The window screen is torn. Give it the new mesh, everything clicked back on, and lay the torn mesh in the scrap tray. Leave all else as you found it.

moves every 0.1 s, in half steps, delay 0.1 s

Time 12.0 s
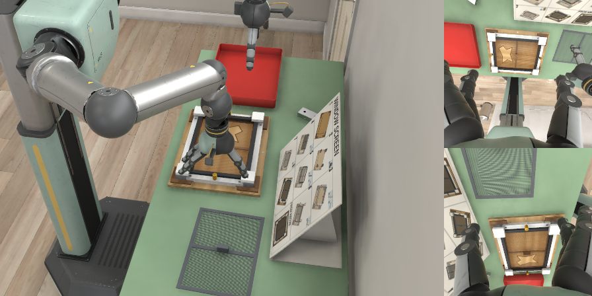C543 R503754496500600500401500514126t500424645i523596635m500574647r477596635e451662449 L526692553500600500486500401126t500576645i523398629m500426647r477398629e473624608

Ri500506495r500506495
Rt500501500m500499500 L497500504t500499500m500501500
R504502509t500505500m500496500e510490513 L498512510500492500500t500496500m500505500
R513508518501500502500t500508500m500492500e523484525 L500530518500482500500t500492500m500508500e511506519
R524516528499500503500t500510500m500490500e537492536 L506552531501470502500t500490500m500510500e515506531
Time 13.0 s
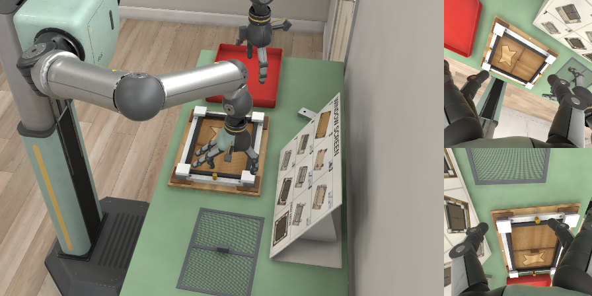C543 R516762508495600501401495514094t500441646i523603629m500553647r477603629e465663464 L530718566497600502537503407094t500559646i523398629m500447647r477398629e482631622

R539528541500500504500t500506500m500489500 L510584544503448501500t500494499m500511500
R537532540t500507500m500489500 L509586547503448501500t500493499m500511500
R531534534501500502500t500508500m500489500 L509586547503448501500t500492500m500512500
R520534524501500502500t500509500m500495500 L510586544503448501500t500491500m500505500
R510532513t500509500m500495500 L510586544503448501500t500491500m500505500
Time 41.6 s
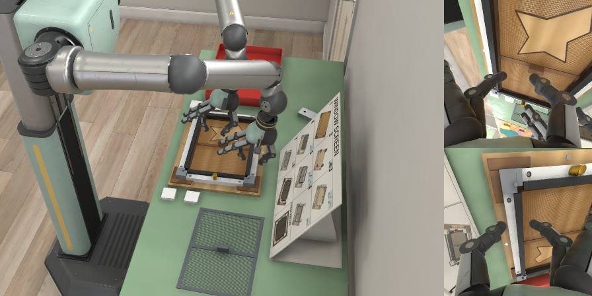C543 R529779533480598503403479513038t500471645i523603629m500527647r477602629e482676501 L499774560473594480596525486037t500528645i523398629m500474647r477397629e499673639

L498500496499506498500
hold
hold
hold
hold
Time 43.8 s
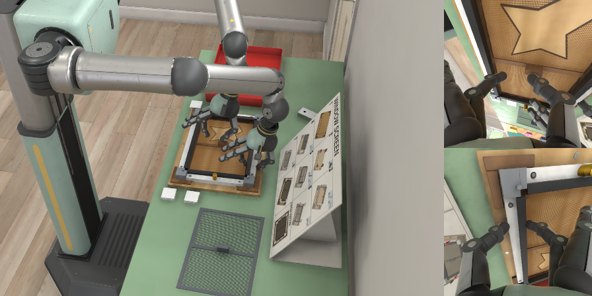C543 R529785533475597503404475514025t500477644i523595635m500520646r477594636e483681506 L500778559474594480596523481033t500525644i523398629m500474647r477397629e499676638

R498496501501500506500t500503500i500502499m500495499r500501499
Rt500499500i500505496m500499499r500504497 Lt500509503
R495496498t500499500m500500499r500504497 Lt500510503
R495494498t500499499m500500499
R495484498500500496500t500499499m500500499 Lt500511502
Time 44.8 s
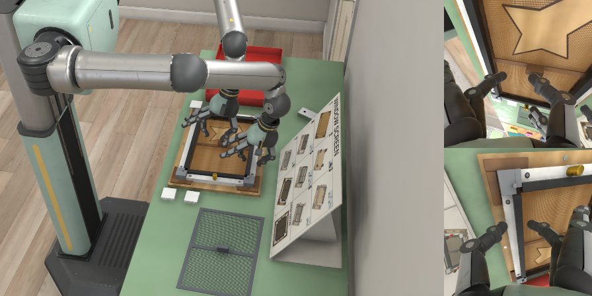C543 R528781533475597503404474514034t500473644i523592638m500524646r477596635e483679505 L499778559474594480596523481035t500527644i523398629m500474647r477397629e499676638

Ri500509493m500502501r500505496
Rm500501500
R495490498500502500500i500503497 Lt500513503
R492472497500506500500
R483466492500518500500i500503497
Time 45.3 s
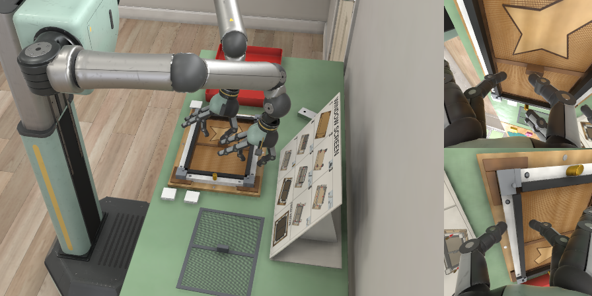C543 R528779533474597503405474515036t500473644i523600632m500526647r477602629e483677504 L499778559473594480596523481035t500527645i523398629m500474647r477397629e499676638

R468476489500538500500 Lt500514502
R456488486499552498500
R450494484499556498500
R450496484499558498500e467508407
R451498485499558498500i500504496
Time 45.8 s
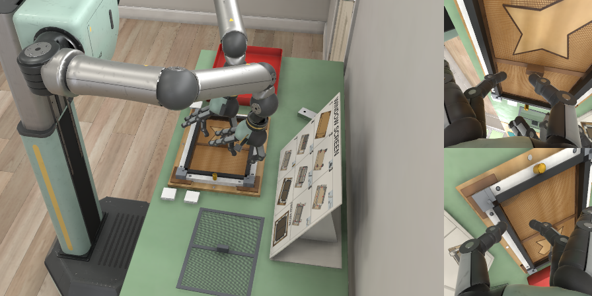C543 R519775530478597511416475548036t500473644i523600632m500526646r477602630e478677484 L499778559473594480595523481036t500527644i523398629m500474647r477397629e499676638

R451498485499558498500
R451500485500560500500
R451500485500560500500
R451498485500560500500
R449500486500558500500 Lt500513503
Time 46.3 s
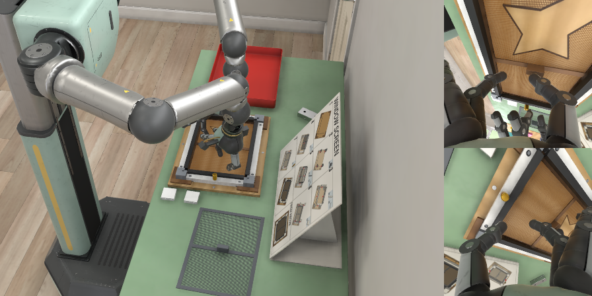C543 R506775526489597519454478586036t500473644i523600632m500526646r477602630e466681462 L499778559473594480596523481036t500527644i523398629m500474647r477397629e499676638

R449500486497558499500e458510453
R454502486497554499500e464508462
R462504489500548500500e469510468
R470512492500538500500 Le501508493
R482522495500522500500
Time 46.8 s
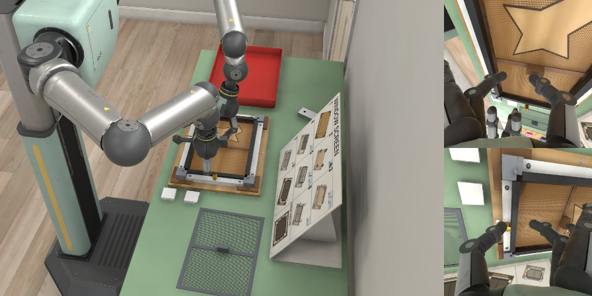C543 R493776522501598521507479598036t500473644i523600632m500526646r477602630e454685448 L499778559474594480596523481036t500527644i523398629m500474647r477397629e499676638

R491522500500510500500
Lt500512503
hold
hold
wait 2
R501500502
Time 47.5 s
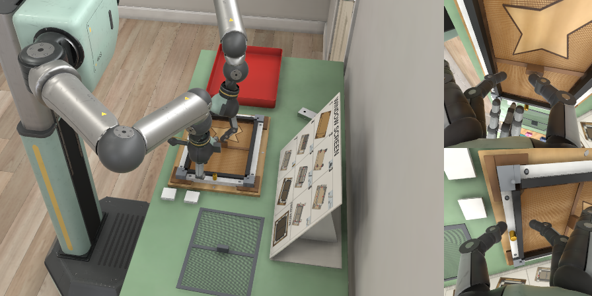C543 R492779522503598520514479597036t500473644i523600632m500526646r477602630e453687448 L499778559474594480596523481035t500527645i523398629m500474647r477397629e499676638

hold
hold
R500500500 Lt500513502
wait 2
R500510500
R499520498
R497526499
R499524498t500501500i500503498m500499500
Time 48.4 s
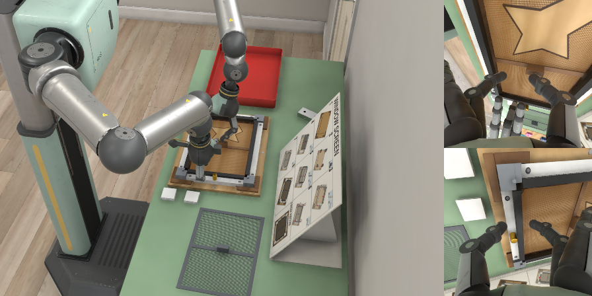C543 R492782522503598520514479597036t500473644i523600632m500526646r477602630e453689448 L499778559474594480596523481036t500527644i523398629m500474647r477397629e499676638

R500516500t500504500m500495500
R500506500 Lt500512503
R498502501
Rt500505499i500499501m500492498
Rt500512496i500494505m500481492r500497503
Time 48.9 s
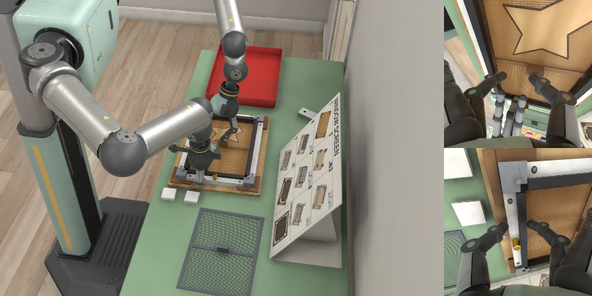C543 R492786521503598520514479597030t500475644i523602629m500522647r477602630e453690448 L499778559474594480596523481036t500527644i523398629m500474647r477397629e499676638

Rt500518493m500472487r500493506
R500498500504500500500t500516494i500494505m500476490r500492506
R500498500511500499500t500517494i500494505r500493506
R499498498515500499500t500516495i500493505m500479492r500494505
R499496498514500498500t500512497i500496503m500484495r500496503
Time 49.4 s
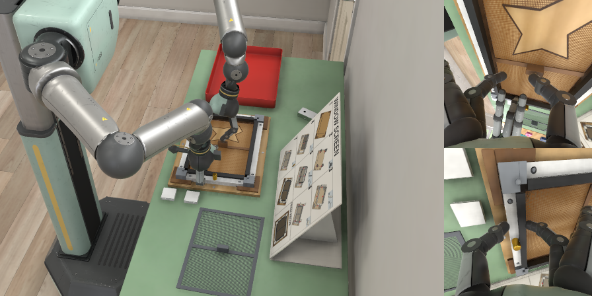C543 R492786521503597524514476596024t500477644i523596635m500519645r477594636e451691446 L499778559474594480596523481035t500527644i523398629m500474647r477397629e499676638

Rt500504499i500501499m500494498r500499500 Lt500512502
R499498503t500499500i500505496m500500499r500504497
R500498504m500500499r500505496
R500496504498500501500t500499499m500500499
R500484504494500501500t500499500m500500499r500504497
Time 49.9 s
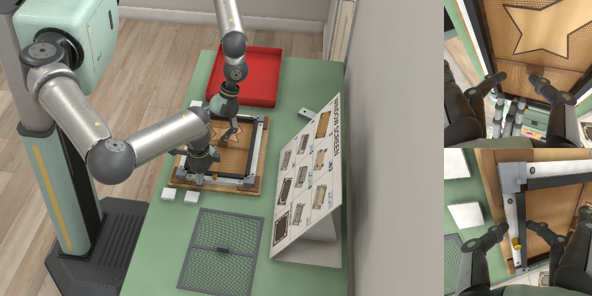C543 R492785521504595530514470594028t500475644i523595635m500521645r477592638e448691444 L499778559474594481596523481035t500527644i523398629m500474647r477397629e499676638

R499474503492500502500t500499500m500501500r500502498
R499480503494500501500t500499500m500502500
Ri500503498m500504501r500507495 Lt500512503
Ri500505496m500504501r500509493
Rt500499500i500505496m500504501
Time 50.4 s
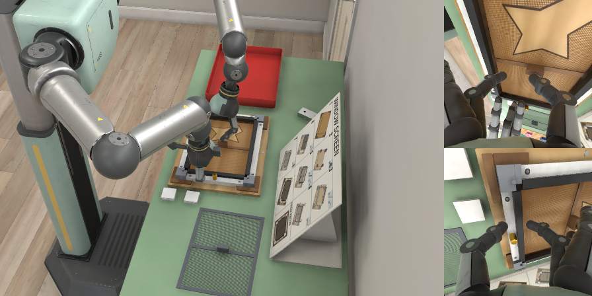C543 R492781522503597525514474596031t500474644i523597634m500522645r477591639e450689445 L499778559473594480596523481036t500527644i523398629m500474647r477397629e499676638

R500496500t500499501m500503501r500504496 L496510502
R500480500500498500500i500503497r500504496 L496498506501500502500
R500464500497492499500i500502498r500504496 L497484512503500501500
R498464501495474498500r500504497 L503476534507500492500
R497472504489456496500i500503497 L505474557512502483500t500499500
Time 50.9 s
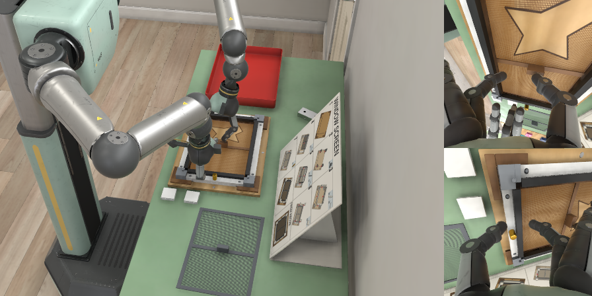C543 R492777521503597525509475597036t500472645i523600631m500526646r477598634e451686446 L499776561474595482596523482045t500536647i523398629m500474647r477397629e499673640

R497482504487446495500r500504496e532472527 L505480575516504477500t500493499e490456527
R498490505486444493500r500503497e534474530 L504488580516504477500t500491498e489460523
R500494504486444493500e533480528 L505492571515502480500
R499496503487442495500e532470531 L505494557514502482500
R499496503487442495500e531458534 L503494545511502486500
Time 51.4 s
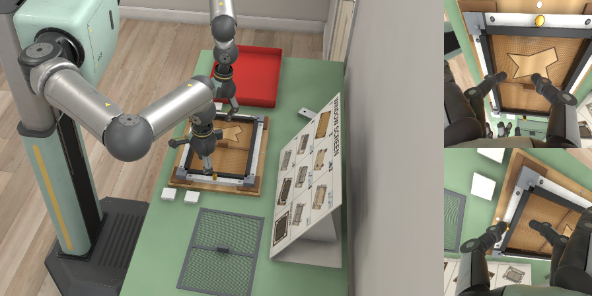C543 R492773522498599513458487590036t500472645i523600631m500526646r477602629e459678453 L502772580493600496598506481038t500530645i523398629m500474647r477397629e496663647

R497496504488444493500 L501496530508502489500
R497496504488448494500 L498498519
R497496504489456496500e521472530
R499496503492468497500e516460530
R498496501494478496500
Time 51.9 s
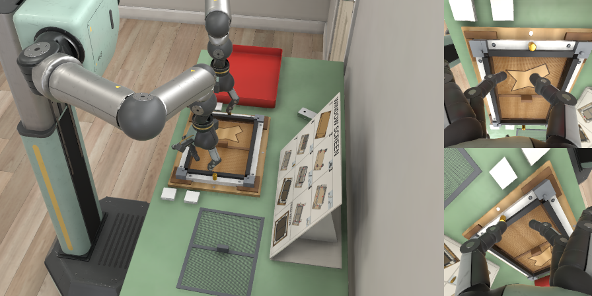C543 R492772522499600502421498561036t500472645i523600631m500526646r477602629e465669461 L502772586499600501598501480037t500529645i523398629m500474647r477397629e495662649

R498498501497488499500
R498500501500496500500
hold
hold
hold
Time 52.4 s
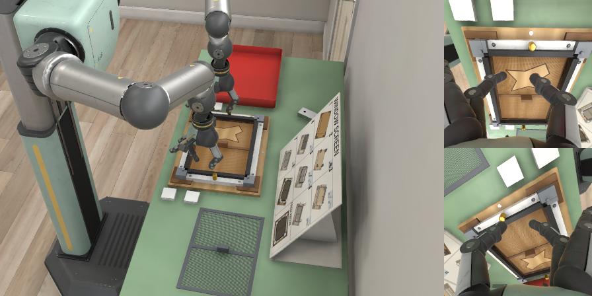C543 R492772523500600500416500555036t500472645i523600631m500526646r477602629e465669462 L502772586499600501598501480037t500529645i523398629m500474647r477397629e495662649

Lt500506502m500493502
Lt500522505m500478504
Lt500538503m500463502
R497498499 Lt500538499m500461498
Lt500530496m500471496
Lt500519495
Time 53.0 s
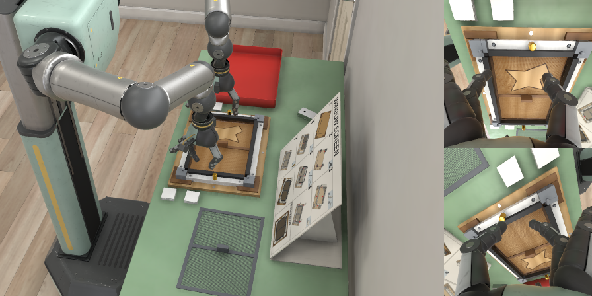C543 R492772522500600500416500555036t500472645i523600631m500526646r477602629e465669462 L502772586499600501598501480099t500558650i523398629m500441650r477397629e495662649

Lm500494498
Lt500505498
Rt500499500m500501500 Lt500501499
Rt500493502m500507502
Rt500477504m500523504
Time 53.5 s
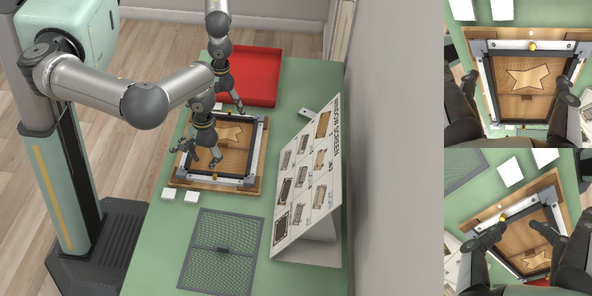C543 R492772522500600500416500555036t500472645i523600631m500526646r477602629e465669462 L502772586499600501598501480126t500575645i523398629m500426647r477397629e495662649

Rt500462502m500538502
Rt500462499m500540498 Lt500501500
Rt500469496m500528496
Rt500481496
Rt500489497
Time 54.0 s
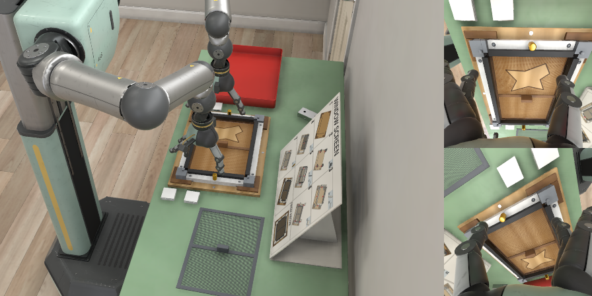C543 R492772522500600500416500555122t500431647i523600631m500571648r477602629e465669462 L502772586499600501598501480126t500576645i523398629m500426647r477397629e495662649

hold
R499498503t500500499i500502498m500499500 Lt500498500m500502500
R506498508499498498500t500505500m500495500 L494500496t500494500m500505500
R514500516499494498500t500509500m500492500 L489500490500498500500t500491500m500508500
R525502524500490500500t500510500m500490500 L483500482t500490500m500510500
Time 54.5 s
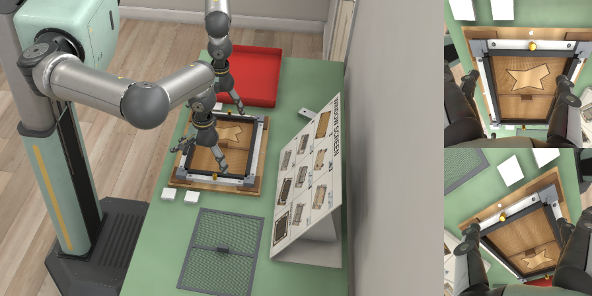C543 R493772523500600500416500554126t500426645i523600632m500571647r477602629e466668463 L502772586499600501598501480126t500574645i523398629m500428647r477397629e495662648

R532502529500488500500t500510500m500489500 L477500475501498502500t500490499m500511499
R538500533499486498500t500509499m500489499 L474502473501498502500t500492499m500511499
R539500535499486498500t500507499m500489499 L471502472501498502500t500493500m500511500
R539500537499486498500t500506500m500489500 L471502472501498502500t500494500m500510500
R539502537499486498500t500506500m500490500 L471502472499498503500t500494500m500511501
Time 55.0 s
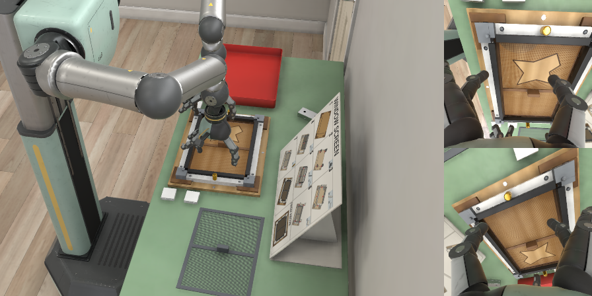C543 R503773532500600499410501543095t500441645i523600632m500553646r477602629e473669474 L496772578498600501598503483096t500560645i523398629m500446646r477397629e497664640

R541502536501486497500t500507500m500489496 L473502471499498503500t500493500m500512496
R541500536501486497500t500509500m500488491e520498546 L474502473501498502500t500492499m500512491
R539500537499486498500t500509500m500488487e519496551 L471502472501496502500t500491499m500511487
R539500535498486496500t500509498m500490488 L471502472t500491498m500510487
R539502537498486496500t500509495m500490492 L471502472498498501500t500491496m500510492
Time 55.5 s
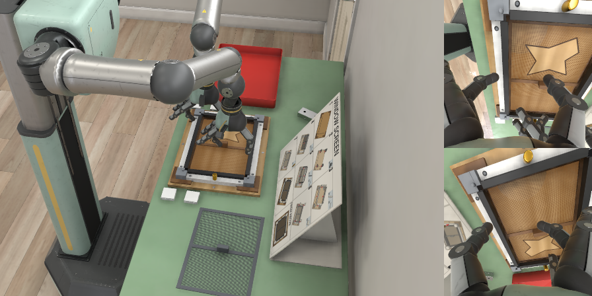C543 R514773541502600499405502532070t500449645i523600632m500536639r477602629e477669485 L489773571496600502599504485070t500551645i523398629m500463639r477397629e498665633

R539502537499486498500t500509492m500490496 L473504471499498503500t500491492m500510496
R539504537501486497500t500509490m500490499 L473506471501498502500t500491489m500510499
R538508533501486497500t500510487m500495499 L474510473t500490487m500505499
R532512531501488497500t500510491m500495500 L479514474498500501500t500490491m500505500
R524516522499492498500t500509494 L487518486t500491495m500503500
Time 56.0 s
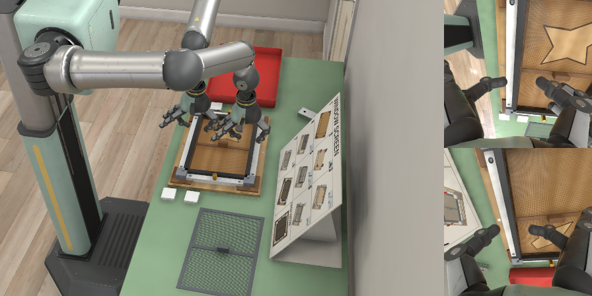C543 R525775550504600500402504518042t500464635i523600632m500523631r477602630e481671498 L482775563495600502599505487042t500536634i523398629m500477631r477397629e498668625

R513518514t500507498 L493516494500498500500t500493498
R502518504t500506500 L496512500t500494500
R497510499t500507501 Lt500493501
Rt500503500m500497499 L497502499t500497500m500503499r500501501
Rt500505498i500500499m500491496r500496504 Lt500494498i500504504m500510496r500505504
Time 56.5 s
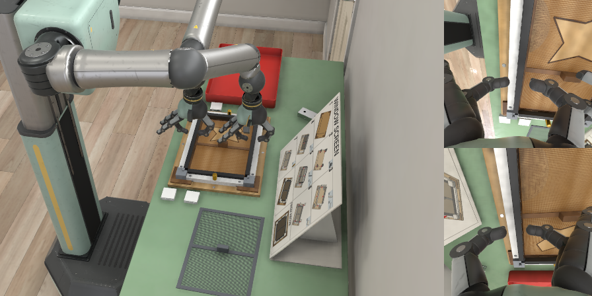C543 R529779553504600499401504515027t500475629i523600632m500520631r477602629e482674503 L481779561494600502599506488027t500525629i523398629m500480631r477397629e499671622

Rt500501500i500503497m500501500r500501500 Lt500499500i500499500m500500501r500500501
Rt500501499i500503497m500499499r500500501 L498498501t500499500i500500499m500501500
Rt500501501i500504496m500505502r500501499 Lt500500501m500495502
Rr500501499 Li500499499
Lt500499500
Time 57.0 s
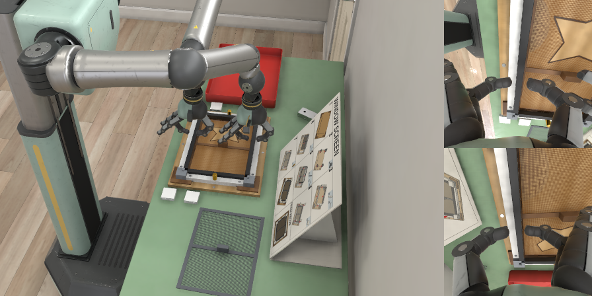C543 R529779553504600499401504515022t500478628i523598633m500517629r477601630e482674503 L481779561494600502599506488022t500522629i523400632m500483630r477398630e499671622

Li500498498
Li500496496
hold
Ri500504496 Li500496496
R496506500 L498506501
R496518502 L499522498500502500500
R496530502501500502500 L500532496e501518488
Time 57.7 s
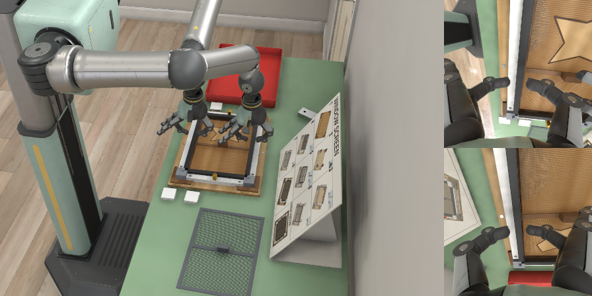C543 R529780553504600499401504515024t500478629i523597634m500520630r477602629e482674503 L481781561494600502599506488023t500522629i523401632m500481631r477398629e499671622

R498534501 L501534497e500516487
R499524498t500504500i500505495m500497500 L500526500t500497500i500497497m500503500e501514493
R496510497t500505500m500495500 L499512503t500495500m500505500e502514504
Rt500505500 L497502504e500506504
Rt500504500m500495500 Lt500496500m500505500
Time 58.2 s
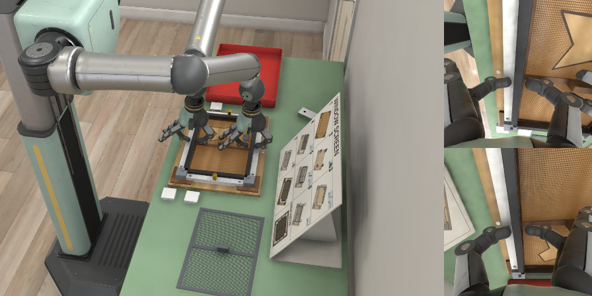C543 R529787553503600500401503515018t500481629i523598634m500517630r477602629e483679504 L481787561494600502599506487018t500519629i523401633m500483631r477398629e499676620

Rt500503500m500495500 L498496501t500497500i500496496m500505500
Rt500503500m500495500 Lt500497500m500505500
Rt500503499m500495500 Lt500497500m500505500
Rt500499499m500495500 Lt500498498m500504497
R497498499t500502498m500496498 L498498501t500492495i500498499m500514491r500504503
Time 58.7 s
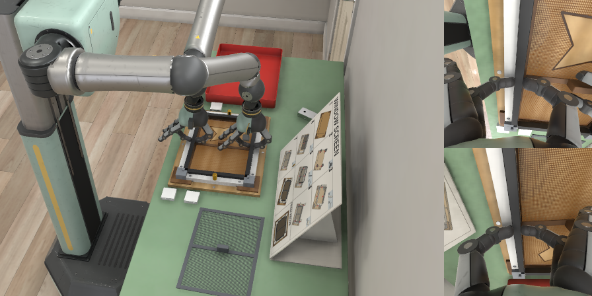C543 R529787553504600500401504515009t500484629i523598633m500511631r477602629e483679504 L481787561494600502599506487009t500515629i523402633m500488631r477398629e499675620

R497494499t500503498i500503497m500496497r500498502 L498494501t500487490i500501501m500522483r500506505
R497488499t500505498i500502498m500495497r500497503e500488504 L500488500t500485489i500505504m500524482r500506505
R496486502m500496498 L500486500t500484490i500507505m500525483r500506505
R496488502i500502498m500495497 L500488500i500507505r500506505
Rt500505498i500502498m500493497r500498501 Li500505504m500525482r500507505
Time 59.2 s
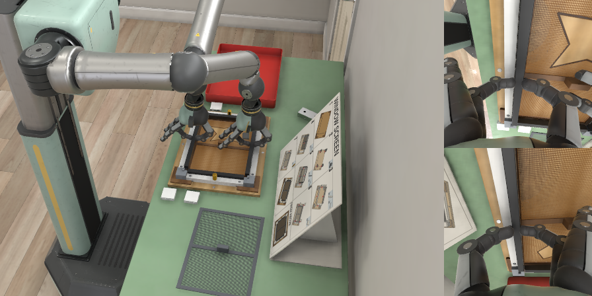C543 R528785553504600500401504515007t500485629i523596635m500510630r477600632e483677504 L481785561494600502599506487007t500515628i523407637m500490630r477405635e499674621

Rt500506497m500492496r500498501 Lt500484489i500506504r500507504
Ri500503498r500498501 Lr500507504
R497496499t500507497m500490495r500495504 Li500503502r500507504
R502498499499500503500t500507496i500503498m500489494 L492498502i500502501r500507504
R513498498500498509500 L483498501r500507504
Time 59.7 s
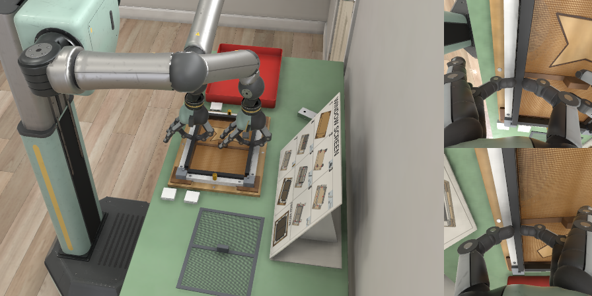C543 R529784553503600499401503515007t500485629i523596635m500510631r477595635e483677504 L481785561494600502599506487007t500515629i523413641m500490630r477416642e499674621

R517500499500498509500t500509495m500487492r500497502 L479500503502502499500
R518500500 L479502503i500502501r500504502
R513504498t500505497m500493496r500499500 L483504501500500500500t500491495i500501500m500514492r500501500
R504506498t500499500m500499500r500502499 L489506501t500501500i500499500m500501500r500498499
Rm500501500r500502499 L496506500m500499500
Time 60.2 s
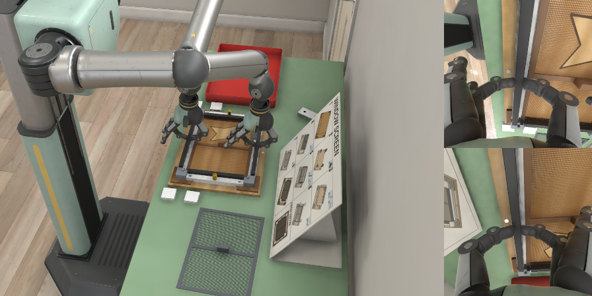C543 R533785553499600500401499514007t500486629i523597634m500510631r477592637e483678509 L477786562495600502599506486007t500515629i523415642m500490631r477421645e499675619

R497504499t500498500 Lt500501500i500499500
Rm500502500 Lt500501500
Rt500498500 Lt500501500i500500499m500499500
Rt500495500m500506501 Lt500505500i500498498m500495500r500498499
Rt500492500i500503498m500511500r500504497 Lt500509501i500493495m500490500r500489493
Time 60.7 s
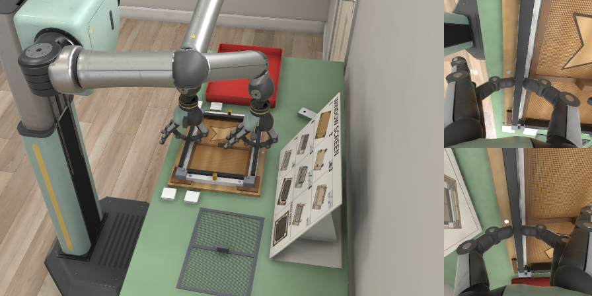C543 R533785553499600499401499514012t500483629i523597634m500512631r477594636e483679509 L477786562494600502599506486012t500517629i523415643m500487631r477418644e499675619

Rt500494500i500504496r500506495 Lt500507500i500491494r500486492
Rt500497500i500504496m500505500r500507494 Lt500503500i500484488m500495500r500487491
Ri500504496r500505495 Lt500499500i500487490m500499500r500488491
R497490499i500504496r500504497 L498492501i500491493r500495496
R497474499 L498474501t500499500r500492493
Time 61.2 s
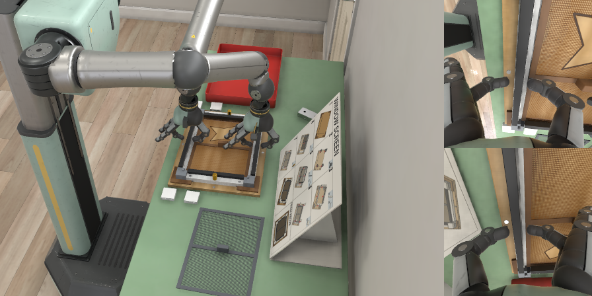C543 R533785552499600499401499514025t500478629i523597634m500521631r477601630e483678509 L477786562494600502599506486025t500522629i523403634m500479631r477403634e499675619

R494458496500504500500 L500458504500496500500i500496497
R484448490500516500500 L507446510502486499500i500496496r500496496
R473450484500528500500i500504497 L516450519502472499500r500497497
R463472473499542498500 L524470526501458497500i500497497r500497497
R455490466497554499500 L530490536503448496500r500497498
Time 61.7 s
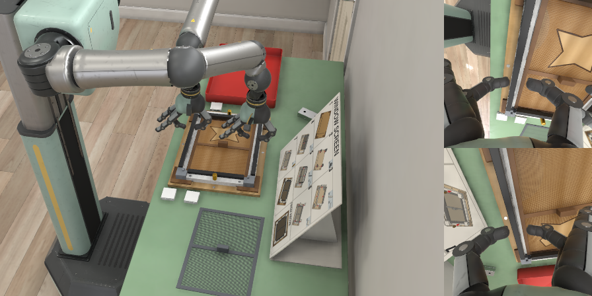C543 R528774549500600500406500534025t500478629i523598633m500520631r477602629e482672499 L480774566495600502600505507024t500522629i523399630m500480631r477400632e499668627

R452498465497556499500i500504496 L533498537503444496500
R452498465499556498500e488498451 L531498538503444496500r500497497e499500540
R451498466499556498500i500504497e487486458 L531498538503444496500
R450498464497556499500e486494456 L531498538503444496500r500499499
R450500464498556501500e485506454 L530500539503444496500
